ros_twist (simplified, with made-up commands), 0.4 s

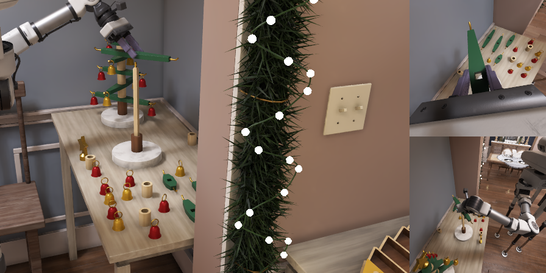R 780 80 383, 26 -67 -69, -94 -35 -1, 35. Base. Camera -274 -1118 800, 70 59 -41, 66 -75 4

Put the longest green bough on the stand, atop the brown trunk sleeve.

twist: {linear: {x: -0.015, y: -0.022, z: -0.060}, angular: {x: 0.00, y: 0.00, z: 0.00}}
gripper: {position: 0.000}
cmd_vel: {linear: {x: 0.000, y: 0.000}, angular: {z: 0.000}}
